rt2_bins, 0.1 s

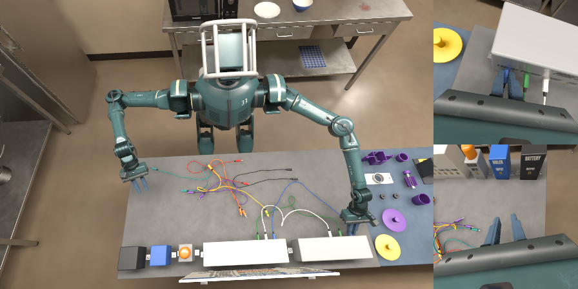R 413 -412 176, 61 19 -77, 29 -96 0, 23. L 641 531 55, 63 -1 -78, 1 -100 2, 11. Base. Camera 702 -68 1159, -45 1 -89, 6 100 -2

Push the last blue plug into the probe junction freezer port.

0 128 128 128 128 128 128 203 128 128 128 128 128 128 205 128 128 128
